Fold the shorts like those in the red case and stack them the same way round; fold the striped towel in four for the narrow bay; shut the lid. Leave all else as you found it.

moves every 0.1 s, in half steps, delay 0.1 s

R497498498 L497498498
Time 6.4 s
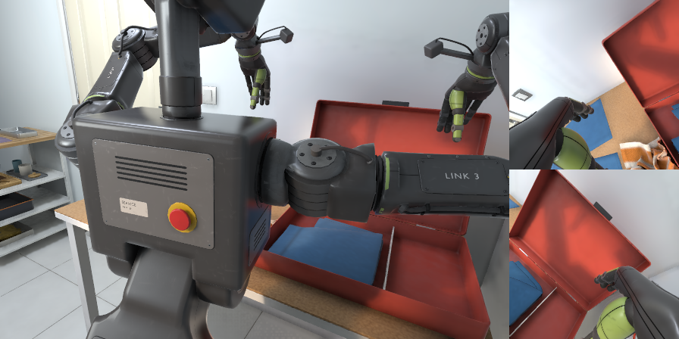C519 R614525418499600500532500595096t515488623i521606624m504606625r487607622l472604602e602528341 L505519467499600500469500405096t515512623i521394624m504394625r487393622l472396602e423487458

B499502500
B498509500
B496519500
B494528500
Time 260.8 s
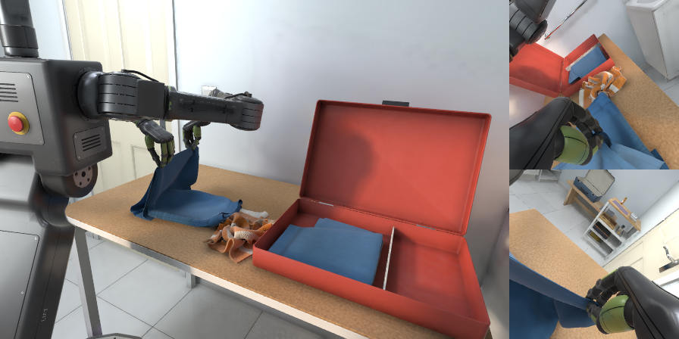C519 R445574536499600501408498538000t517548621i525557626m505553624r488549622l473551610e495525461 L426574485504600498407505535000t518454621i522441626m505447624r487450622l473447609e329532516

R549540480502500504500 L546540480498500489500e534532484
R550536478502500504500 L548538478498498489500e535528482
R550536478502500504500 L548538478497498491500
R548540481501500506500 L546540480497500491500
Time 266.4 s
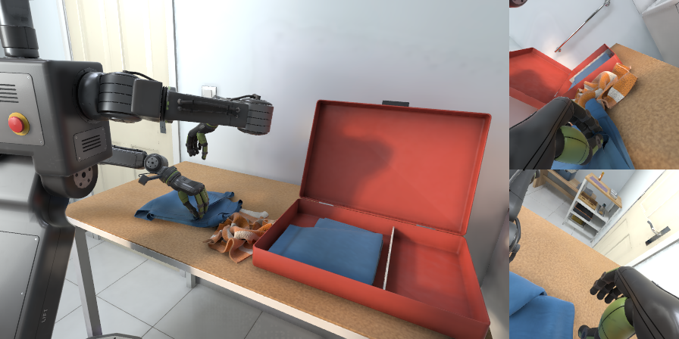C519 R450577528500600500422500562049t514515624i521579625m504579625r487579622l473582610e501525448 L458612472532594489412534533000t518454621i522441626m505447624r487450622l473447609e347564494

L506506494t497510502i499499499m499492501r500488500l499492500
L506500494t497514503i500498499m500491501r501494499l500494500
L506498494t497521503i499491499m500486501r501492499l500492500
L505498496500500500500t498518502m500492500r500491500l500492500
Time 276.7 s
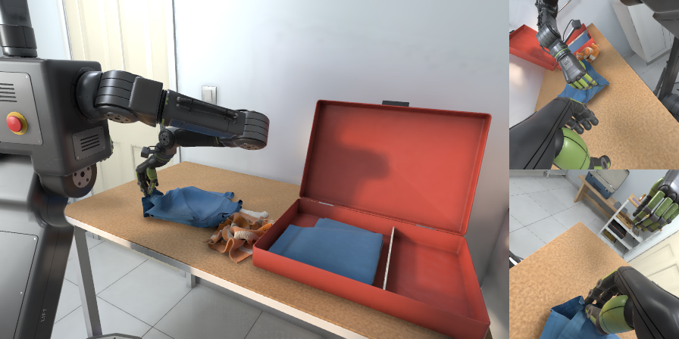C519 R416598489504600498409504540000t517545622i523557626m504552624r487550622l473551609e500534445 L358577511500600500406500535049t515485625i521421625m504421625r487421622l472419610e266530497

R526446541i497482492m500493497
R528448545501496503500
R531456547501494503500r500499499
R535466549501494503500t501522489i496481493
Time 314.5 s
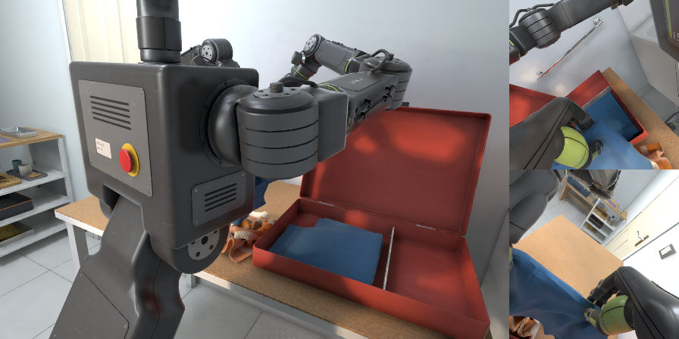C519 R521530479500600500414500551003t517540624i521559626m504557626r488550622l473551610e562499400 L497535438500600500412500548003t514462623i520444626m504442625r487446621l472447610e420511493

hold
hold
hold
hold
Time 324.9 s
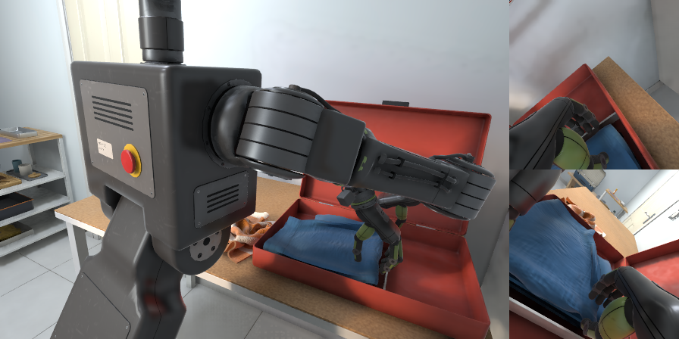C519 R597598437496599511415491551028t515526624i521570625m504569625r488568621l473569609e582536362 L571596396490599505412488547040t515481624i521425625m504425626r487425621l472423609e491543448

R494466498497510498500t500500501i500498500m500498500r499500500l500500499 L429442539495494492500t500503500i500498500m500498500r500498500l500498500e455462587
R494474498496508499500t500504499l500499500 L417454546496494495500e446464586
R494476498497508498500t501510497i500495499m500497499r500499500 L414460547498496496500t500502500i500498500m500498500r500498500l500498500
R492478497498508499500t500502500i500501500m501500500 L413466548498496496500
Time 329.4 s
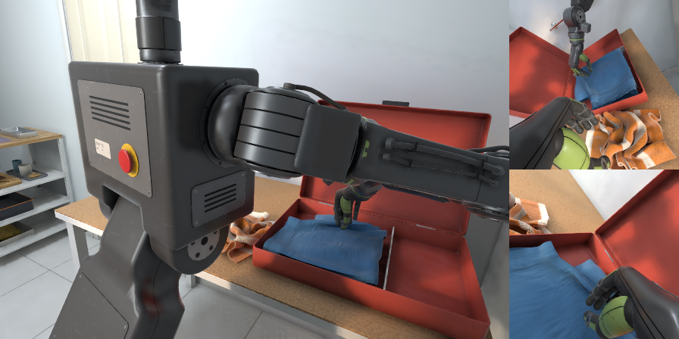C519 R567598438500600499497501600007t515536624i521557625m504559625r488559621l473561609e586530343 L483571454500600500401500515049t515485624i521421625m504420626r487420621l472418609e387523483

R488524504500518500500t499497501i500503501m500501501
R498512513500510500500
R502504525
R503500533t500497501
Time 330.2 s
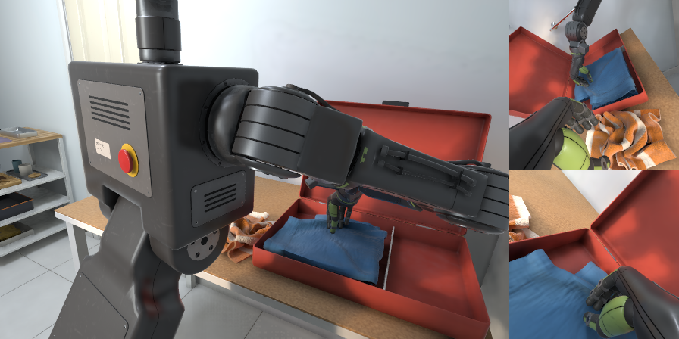C519 R564605447500600500511500599008t515535625i521557625m504558625r488559621l473561609e584537353 L483571454500600500401500515049t515485624i521421625m504420626r487420621l472418609e387523483

R505500532i500502500
R504500531
R503500533t501501499i500503501
R503500533e493496533
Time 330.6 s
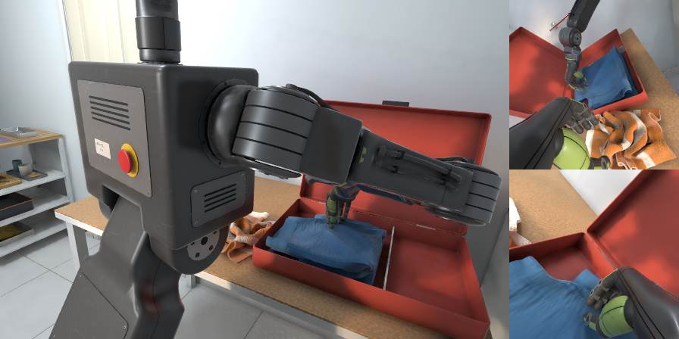C519 R565605454500600500511500599008t515535625i521557625m504558625r488559621l473561609e582538359 L483571454500600500401500515049t515485624i521421625m504420626r487420621l472418609e387523483

R504498531i500500501
R502486525i500499500
R503472517t500499500i500501499m500502500r500502500l499502500
R506450499
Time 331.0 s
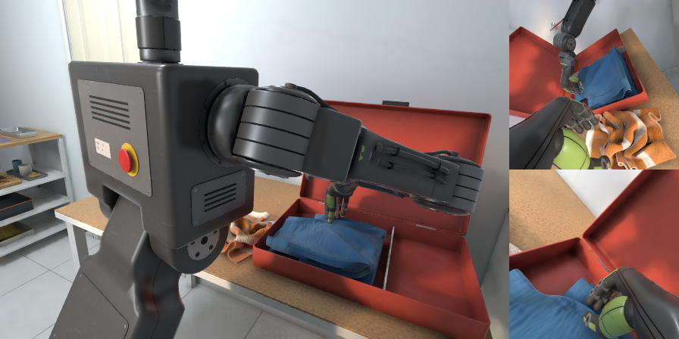C519 R566604461500600500511501599009t515535624i521559626m504559625r488559621l473561609e581537366 L483571454500600500401500515049t515485624i521421625m504420626r487420621l472418609e387523483

R510434478t500496500i500503500m500503500r500504500l500504500
R520426458
R532430444t500496500i500504500m500504500r500504500l500504500
R543440442i500503500r500502500
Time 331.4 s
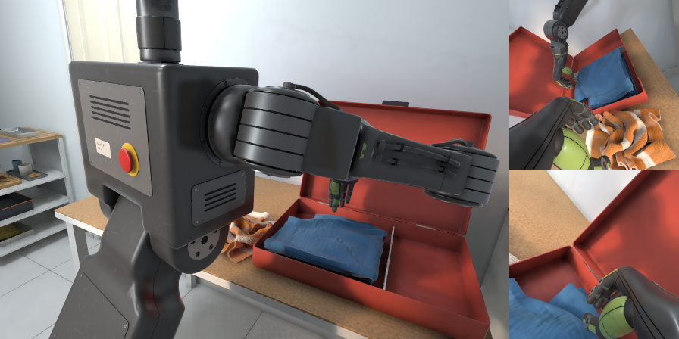C519 R568592458500600500511500599014t515532624i521561625m504562625r488563621l473565609e584531361 L483571454500600500401500515049t515485624i521421625m504420626r487420621l472418609e387522483

R544450447e513468447
R526472467498500499500e507478471
Re503488492
hold
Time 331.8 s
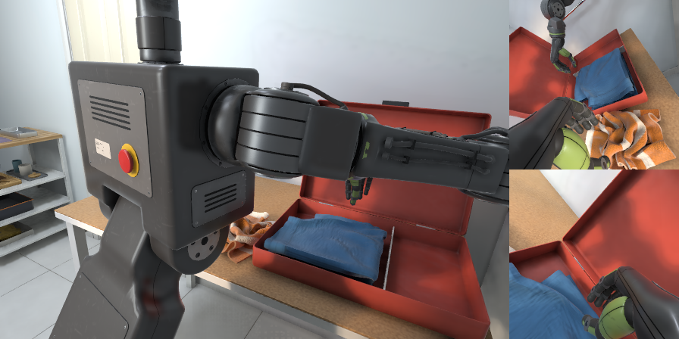C519 R576581448500600500512500599019t515530624i521564625m504564625r488565621l472567609e587525349 L483571453500600500401500515049t515485624i521421625m504420626r487420621l472418609e387523483

hold
hold
hold
R501498498
hold
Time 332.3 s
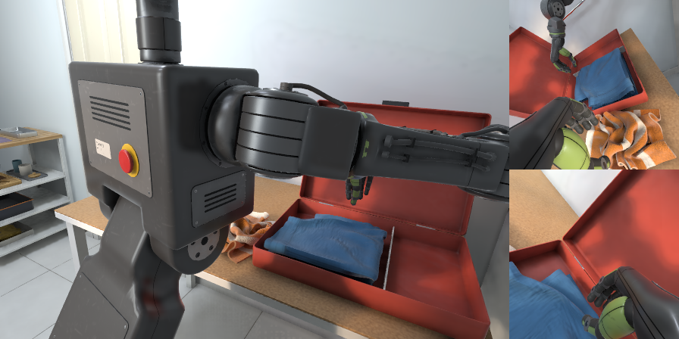C519 R576581448500600500511500599020t515530624i521564625m504565625r488565621l472567609e587524350 L483571454500600500401500515049t515485624i521421625m504420626r487420621l472418609e387523483

R501498498
hold
hold
B499503500
B496510501
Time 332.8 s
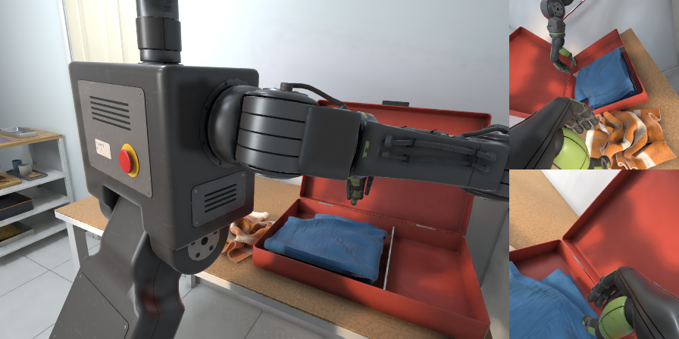C519 R577581448500600500511500599020t515530624i521564625m504565625r488565621l472567609e587524350 L483571454500600500401500515049t515485624i521421625m504420626r487420621l472418609e387523483

B491521502
B486532502
B482542503
B479549504
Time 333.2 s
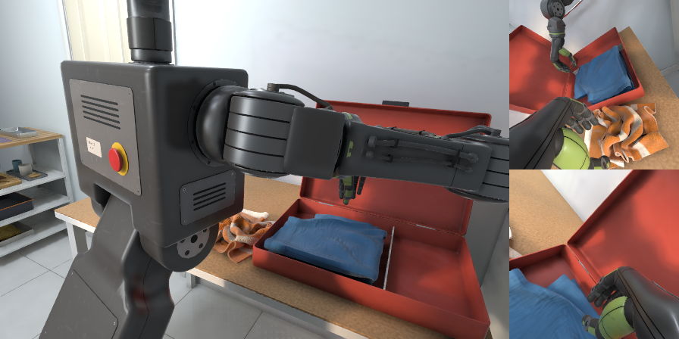C519 R569582450500600500511500599020t515530624i521564625m504565625r488565621l472567609e579524353 L475571456500600501401500515049t515485624i521421625m504420626r487420621l472418609e378522485

B476555505
B475558505
B475559505
R501500498 B475558504
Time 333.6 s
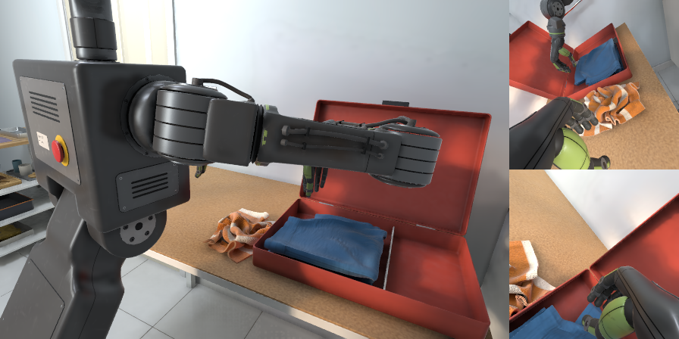C519 R543581460500600500510500600020t515530624i521564625m504565625r488565621l472567609e555524362 L449571464500600500401500513049t515485624i521421625m504420626r487420621l472418609e353523491

B477553504
B480548504
B483540504
B487531502
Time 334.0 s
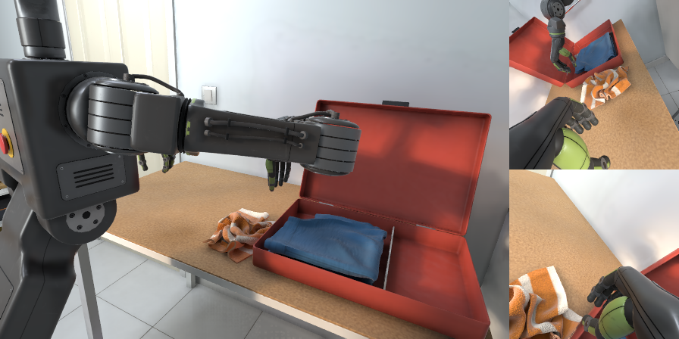C519 R519581468501600500509500600020t515530624i521564625m504565625r488565621l472567609e530524371 L425571471501600500401501512049t515485624i521421625m504420626r487420621l472418609e327523498

B491520501
B496509501
hold
hold
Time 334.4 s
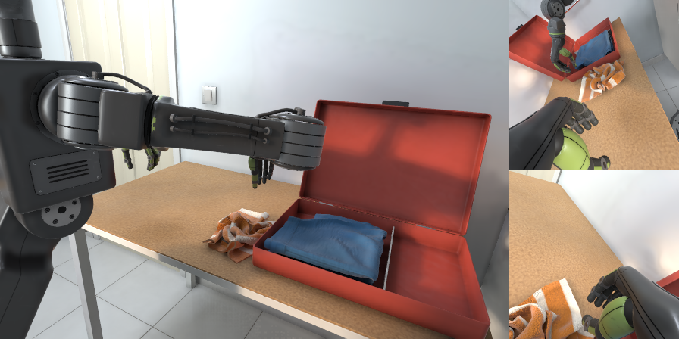C519 R506581472501600499508500600020t515530624i521564625m504565625r488565621l472567609e520524374 L412571475501600500401501512049t515485624i521421625m504420626r487420621l472418609e317523501

hold
hold
hold
hold
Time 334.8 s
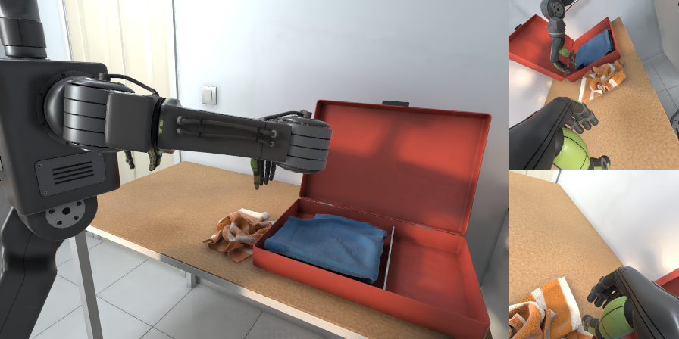C519 R507582472500600500508500600020t515530624i521564625m504565625r488565621l472567609e521524374 L413571474500600500401500512049t515485624i521421625m504420626r487420621l472418609e316523500

hold
hold
R496498488500504500500t500499500r500501500 L514500512m500501500
R488498478502508501500t500498500i500502500m500501500r500502500l500501500 L526500526500502500500i500501500r500501500l501501500
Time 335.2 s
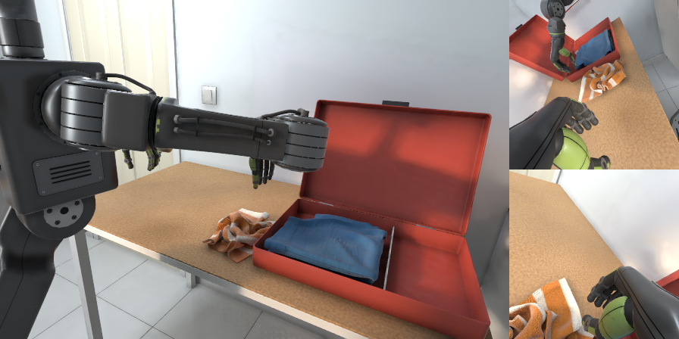C519 R507582472500600500508500600020t515530624i521564625m504565625r488565621l472567609e521524374 L413571474500600500401500511049t515485624i521421625m504420626r487420621l472418609e316523500

R481498466503514499500 L541502543499506497500
R475500458503518499500t500498500i500502500m500502500r500502500l500502500 L553506554499506497500t500499500
R473500454503518499500 L564510556499506497500m500501500
R472502455502518501500t500498500i500502500m500502500r500502500l500502500 L566510553499506497500i500501500r500501500l500501500
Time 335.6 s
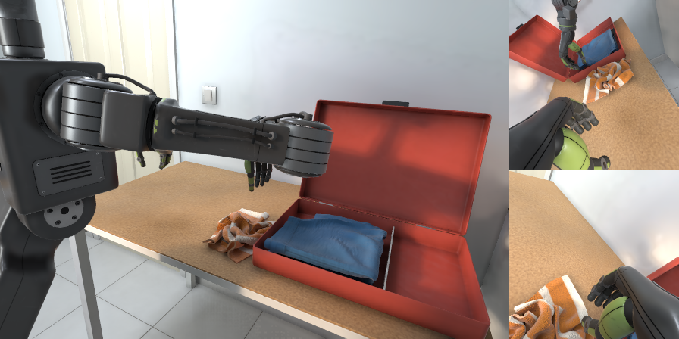C519 R503582466501600501517499598023t515528624i521566625m504566625r487567621l472568609e521525369 L421573483501600500401501515048t515485624i521422625m504421626r487421621l473419609e323525503

R469504453500520500500 L566512548501506496500
R466504454501522498500t500498500i500502500m500502500r500502500l500502500 L570516543501506496500r500501500l500501500
R461506453503522499500m500502500l500502500 L574518534501508496500t500495500i500503500m500502500e571514515
R460506452502524501500t500498500i500502500m500502500r500502500l500502500 L578520527501508496500t500499500i500501500m500501500r500501500l500501500
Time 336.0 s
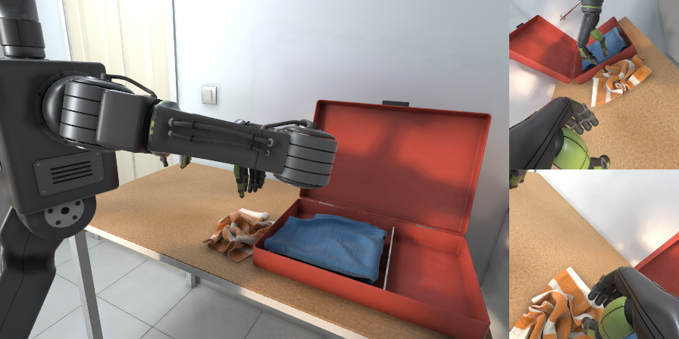C519 R497583456501600502532497595027t515526624i521568625m504568625r487569621l473570609e521527363 L436576494503600499402504519047t515484624i521422625m504422626r487422621l473420609e336529508

R456508454502526501500r500501500e498512499 L580522516501510496500t500495500i500503500m500502500
R454510458503526499500t500498500m500501500r500501500l500501500 L579526506499512497500t500501500i501500500r500502500l500501500
R451514461501522498500m500501500l500501500 L579528499499512497500i501500500r500501500l500501500
R449516462500522500500i500501500m500501500r500501500l500501500 L578530494501510496500t500501500i500499500r500501500l500501500
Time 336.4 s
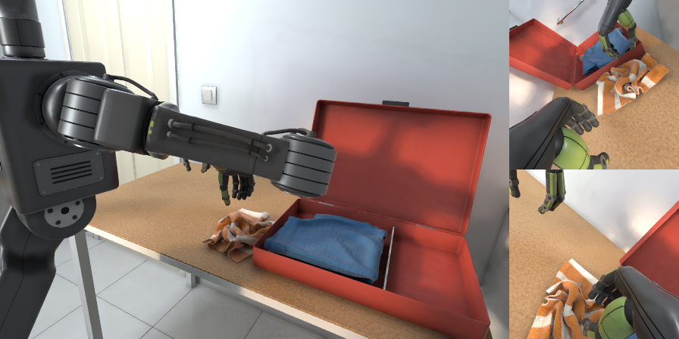C519 R488585447502600504549495587031t515524624i521570625m504570625r487570621l473572609e520531362 L454581499505600498404506527041t515481624i521425625m504424626r487423621l473421609e354533509

R448518466500522500500l500501500 L579530492501510496500i499500500
R449520469501520498500t500499501i500501500m500501500r500501500l500501500 L578530491499510497500i499501500m500501500r500501500l500501500
R450522470501520498500i500501500l500501500e484542542 L577532488499510497500t500499500i500501500
R454524472500522500500t500498500i500501500m500502500r500501500l500502500 L574536486501512496500r500501500l500501500
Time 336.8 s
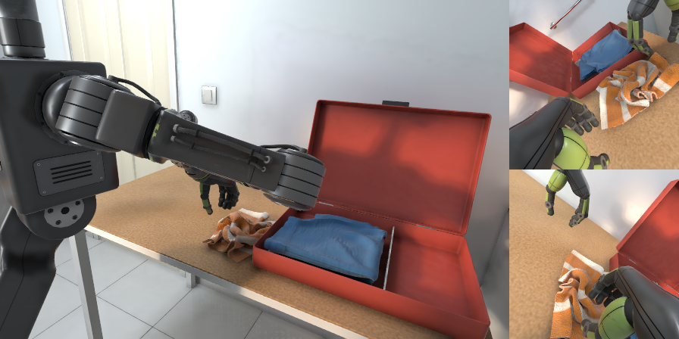C519 R478589440503600504561495579032t515523624i521571625m504571625r487571621l473573609e518539368 L470587498507600497406508534043t515482624i521424625m504424626r487424621l473422609e372538506

R461528479500526500500i500501500m500501500r500501500 L564538487501512496500t500495500i500503500m500502500l500501500
R469534485501528498500l500501500 L556542487501512496500t500499500i500501500m500501500
R484546492501524498500 L546554487501510498500
R492558497501518498500 L540566483501508498500i500499500m500499500
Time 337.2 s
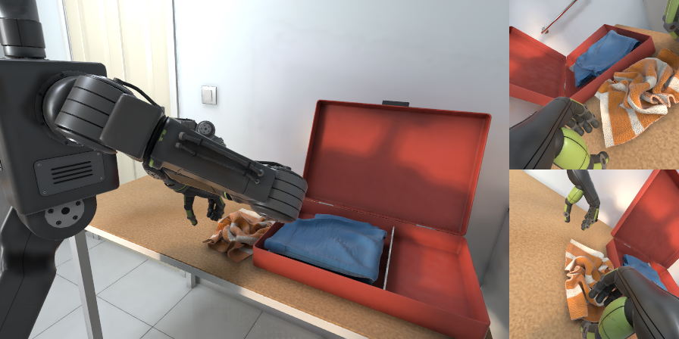C519 R469596435505600505576493565036t514521624i521572625m504572625r487572621l473575609e512550376 L487597495509599495410510543037t515479624i521427625m504426625r487425621l472423609e388543499

R497556501501514498500e483526503 L524556485501506498500
R497544501501510498500 L509540487
R497522501501506498500 L499518494
R496506499 L497504498
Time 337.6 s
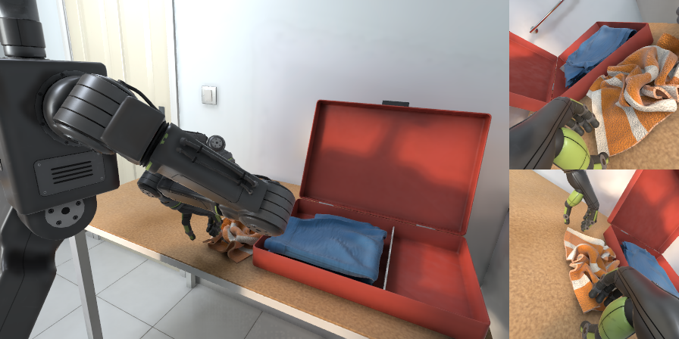C519 R469607434507600505583491556036t514521624i521572625m504572625r487573621l473575609e508557377 L494609492509599495413510548040t515480624i521426625m504426626r487425621l472423609e398549491

hold
L497498501500500500500
L497498501
hold
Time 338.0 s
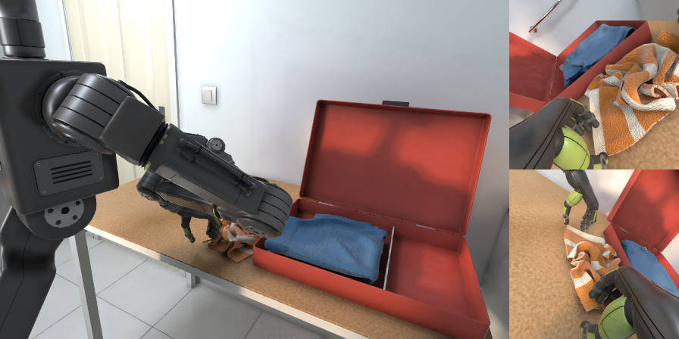C519 R468609434507600505583491555036t514521624i521572625m504572625r487573621l473575609e507558377 L493610492509599495413510548040t515480624i521426625m504425626r487425621l472423609e398549490

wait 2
L497496501
R497496501
L497496501
R497498501
hold
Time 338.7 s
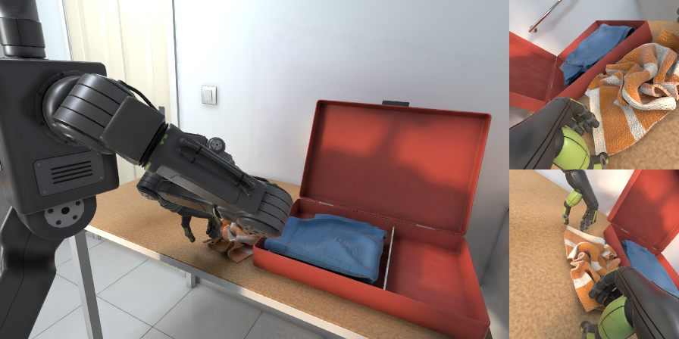C519 R468608435507600505583491555036t514521624i521572625m504572625r487573621l473575609e507558378 L493610492509599495413510548040t515480624i521426625m504425626r487425621l472423609e398549490

hold
R508512505500496500500t501499500i500501500m500501500r500501500l500501500 L492506505
R520526510500494500500 L489516510
R516528508500496500500 L490522508
R506524502500498500500 L494522501
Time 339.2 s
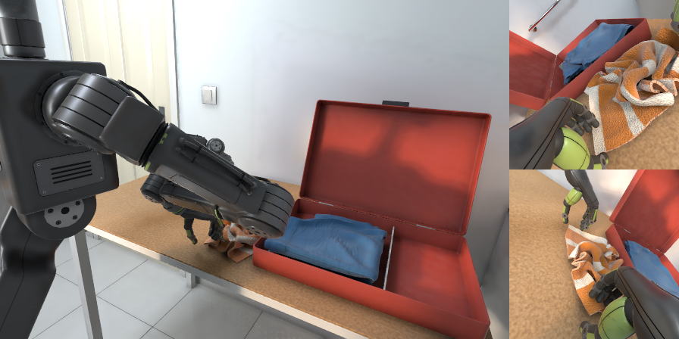C519 R470611436507600505582491557037t515520624i521573625m504573625r487573622l473576609e508557376 L492612494509599495413510547040t515480624i521426625m504425626r487425621l472423609e398550490

R498518499 L497518498
R497514498r500497500l500496500 L498512499t500499500i500501500m500501500r500505500l500505500
R497508501t500506499i500497499m500498499r500494500l500494500 L499510497t501493499i500504499m500502499r500507500l500507500
R502506501t500504500i500495500m500495500r500496500l500496500 L501510496498500499500t501485498i500507499m500504499
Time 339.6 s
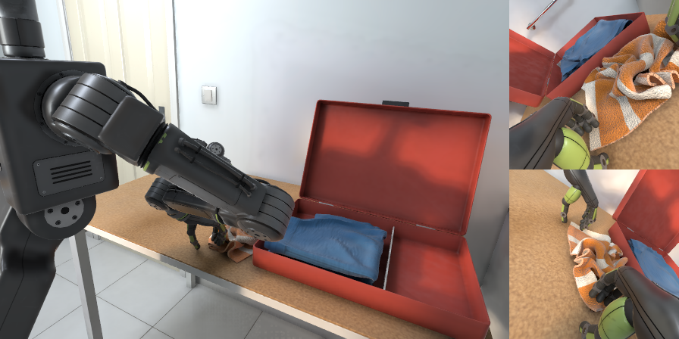C519 R471615436507600506581491558038t515520624i521573625m504574625r487573622l473575609e508558375 L492615494509599495413511547040t515481624i521426625m504426626r487426621l472424609e399551488

R503504502500500500500t500504500 L503510495t502476495i500511498m500506499l500502500
Rt500502501i500496501r500498500l500498500 L504510493498500496500t502474494i500510498m500506499l500501500
R502504501501500498500t500503500i500497500m500496500 L505508492497500493500t502477493i500510498m500507499r500503500l500503500
Rm500500501r500496500l500495500 L503502495t501484494i499510498m500507499r500505500l500505500
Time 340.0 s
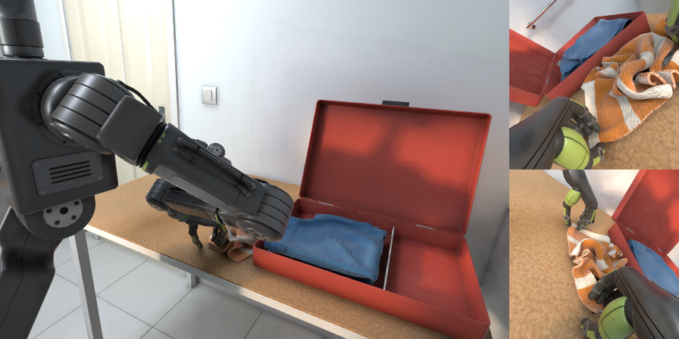C519 R472616437508599506581490557029t516525624i521568625m504569625r487568621l473571609e508558375 L493616494510599494413511547012t516462621i521437623m504432624r487431621l472429609e401551487

R500502500501500498500t501513497i500493498m500497500r500495500l500495500 L499502497499500494500i499509498m500506499r500506500l500506500
R502502501t499504500i500495500m500497501 L499502497497500493500t501488496i500509498m500506499r500505500l500505500
R502504501501500498500m500497501 L499504497496500495500t501488495i500510497m501505499r500504500l500504500
R502502501t499499502i500498501m500497501r500497500l500497500e501496506 L501504496496500495500t501487495i500511497m501505499r500504500l500504500
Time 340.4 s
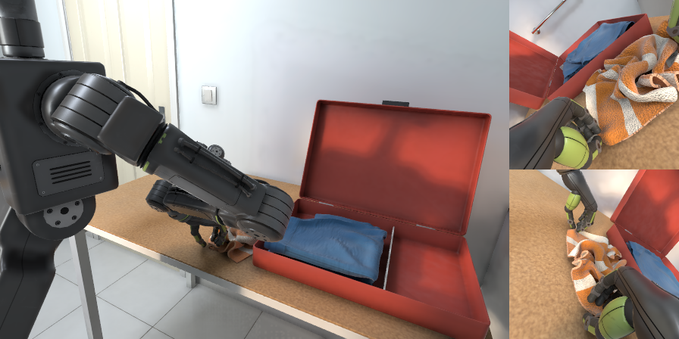C519 R473616437510599507581488557017t516532623i521563625m504566624r487564622l473566609e508558375 L494616493514599493413516547001t516456619i520441623m504438623r487437621l472435609e400553486

R502502501501500498500t500502501i500498500m500497501 L501504496497500493500t501486494m500506499
R502504501501500498500t500504500i500496500m500497501r500496500l500495500 L499504497495500492500i499512496r500503500l500503500
R502502501501500498500t500505500m500497501 L501504496495500492500t501485493m500506498r500503500
R502502501501500498500m500496501 L501506496495500492500t501484493i499513495l500502500
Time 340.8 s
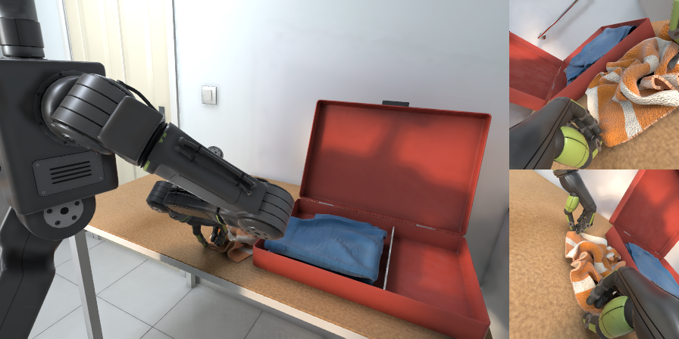C519 R474615438512599509581485557011t515533625i521558625m504561624r487560621l473562609e508557375 L495615492519598490414522546000t517455620i521441624m504441624r487442621l472440609e399554486

Rt500505498i500498499m501500500r500496500l500496500
Rt501515495i500493498m501497499r500495500l500495500 Li500514495m500505498r500501500
Rt502522491i499488496m501495498 Lm500506498r500501500l501501500
Rt503525489i499486495m500493498r500497500 L499504497
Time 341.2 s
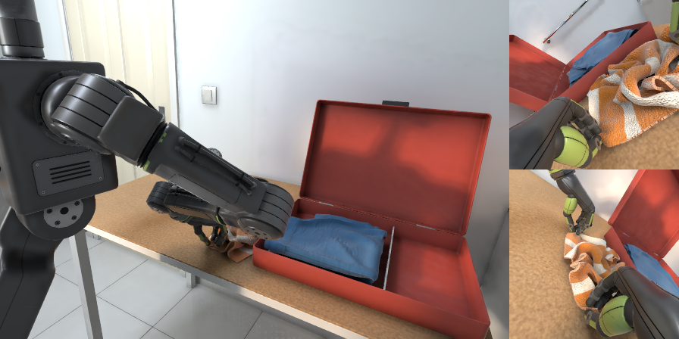C519 R475615438513599509581484557002t515539623i521555625m504558624r487555622l473557609e508557375 L496615492523597488415526546000t517455620i521441624m504442624r487444621l472442609e399555485

Rt503524488i499485494 Lt501484492i499515495r500501500l500502500
Rt503524488i499484493 Lm501505498r500501500
Rr500498500l499499500 Lt501483492
Li499515494m501506498r500501500
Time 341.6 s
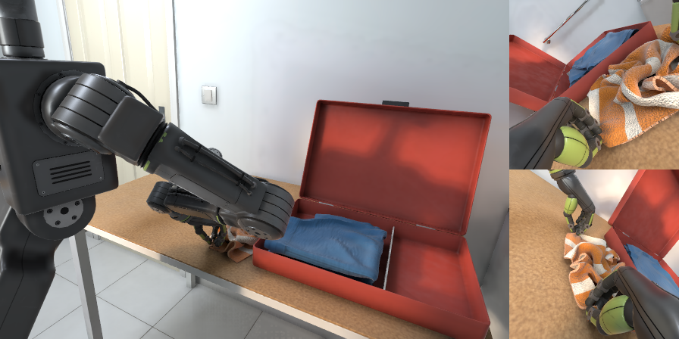C519 R475615439513599509581484557000t516543622i522556625m504557624r487553622l473554609e508557375 L496615492523597487415526546000t517455620i521441625m504443624r487445621l472443609e399555485

Rt503518491m501493498
L497504498t502482492r500501500
R497498498 L497500498502500501500l500501500
R497492498499498502500 L496496499502500504500i499516494
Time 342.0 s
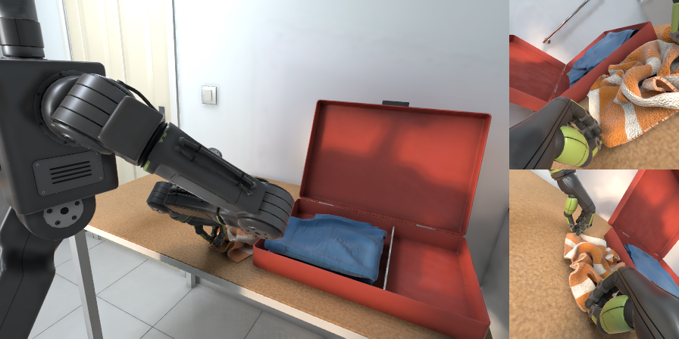C519 R475615439513599509580484557000t515548621i522553624m504557624r487552622l472554609e508557375 L496615492523597488415526546000t517455621i521441625m504443624r487446621l472444609e399555485

R496486499498498503500i498486494 L496486499502500504500r500501500e496488514
R497480501498498503500 L496478499502498504500t502482491i499517494m500507497
R496474499498498503500m500493497l500499500 L494474501504498505500l501501500
R494472501499498502500t504519491 L493472500504498505500t502481491r500501500
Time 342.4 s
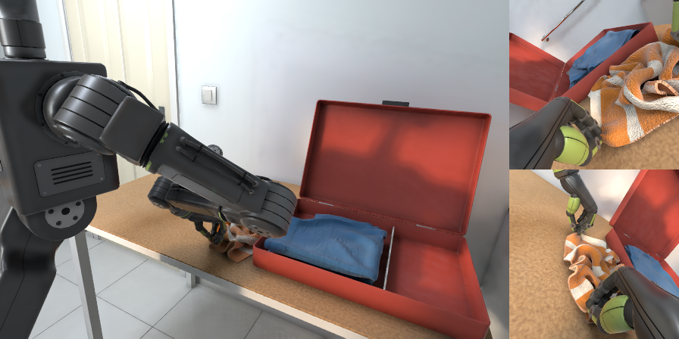C519 R474612439511599508580487559000t515548621i520554625m504557625r487551622l472554609e509556375 L495613492520597489414523545000t516455621i520442625m504444624r487447621l472445609e397553488

R494474501499498502500 L493472500502498504500i500517493
R496476502498498503500r500499500 L494474501502496504500m501507497l500501500
R497480501t504519490i500484493 L494478501502498504500i499517493r500501500
R498486499499498502500m501492497e504488505 L494484501t502483491
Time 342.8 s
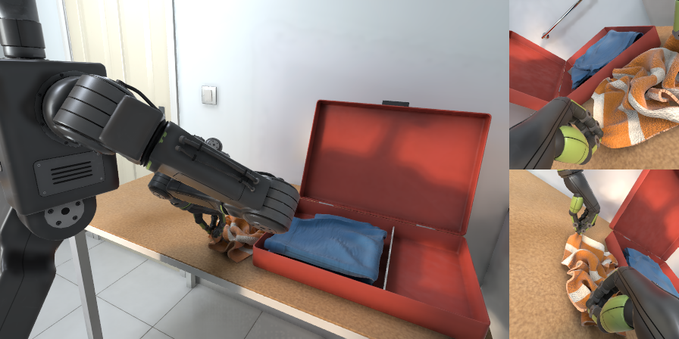C519 R474607439508599507579489560000t514548621i520554625m503557625r487551622l472553609e510554376 L495607493517598492412519544000t517452620i522446624m504444624r487448621l473446609e395551491

R498492499 L496492499501500503500
L498496499
hold
hold
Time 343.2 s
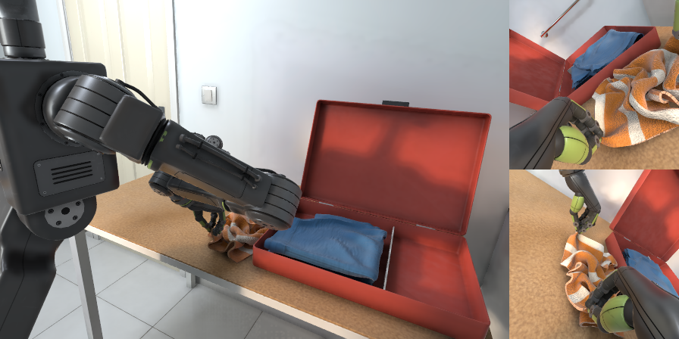C519 R474606439508599507579490560000t514548621i521554625m503557625r487550622l472553609e511553376 L494606493515599492412517544000t517452620i522445625m504444624r487449621l473447609e395549492

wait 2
R497484501498494499500 L492482502500494500500
R499466502497488501500 L485464505502488501500
R501450503499484502500 L473446511502484504500
R503440507499480502500 L464438515499480504500e454460541
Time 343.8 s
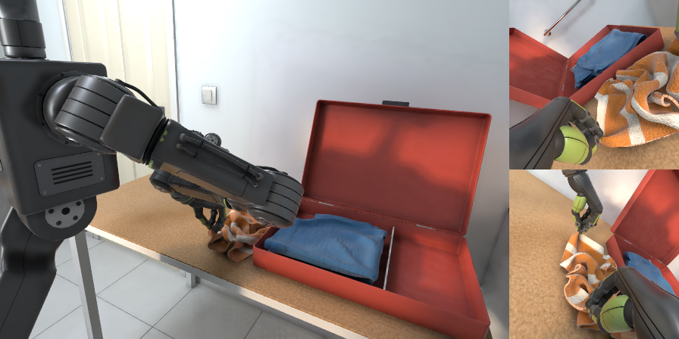C519 R474603439507600506576491564000t514548621i521554625m503557625r487550622l472553609e512551376 L493603493515599494410516541000t517452620i522445625m504444624r487449621l473447609e392548495

R505436510496480502500 L457434518501480503500
R506438513496480502500 L454436520502480504500
R506440513497480501500e520450494 L452438522501482506500
R508440513499482502500 L454440523499482504500
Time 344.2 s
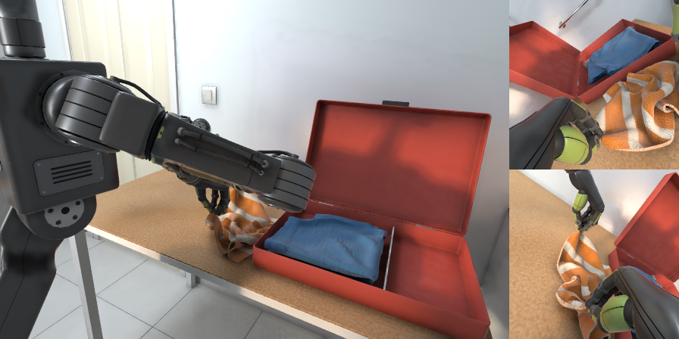C519 R475590441505600505566493575000t514548621i521554625m503557625r487550622l472553609e516542374 L484590497513599497405513527000t516452620i522445625m504444624r487449621l473447609e381539504

R508446513499482502500 L455444521499478504500
R509450515497480501500 L455448521499476504500
R511452519497478501500 L451450523499474504500
R516452523497478501500 L449450527499472504500
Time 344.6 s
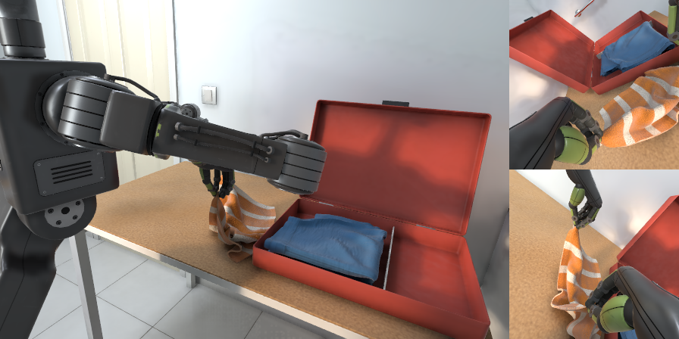C519 R477578445503600504555495583000t514548621i521554625m503557625r487550622l472553609e519532372 L475578502510600499401510511000t516452620i522445625m504444625r487449621l473447609e371532508

R519452526499478502500 L446450527499472502500
R521452530499478502500 L445452526499474502500e451468509
R521452533498478499500 L444450528499474504500
R523452534498480499500 L444452530499474504500
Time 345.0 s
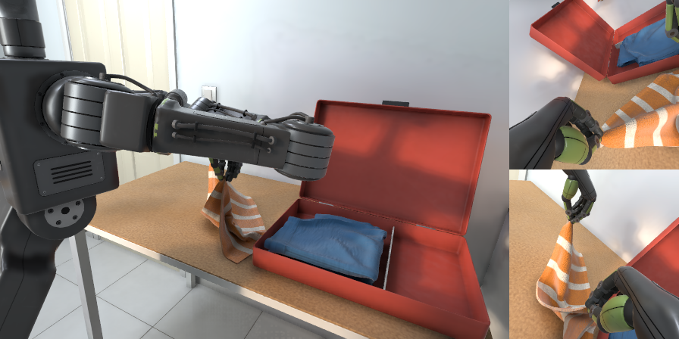C519 R481568451501600503540497591000t514548621i521554625m503557625r487550622l472553609e521525369 L463568508508600500401508491000t516452620i522445625m504444625r487449621l473447609e359525511

R524454537499480502500 L444454530499474504500
R527454539499478502500e501474510 L443454532501474503500
R526456541498478499500e500472519 L446456532501474503500
R526458541498478499500 L450456532498474503500
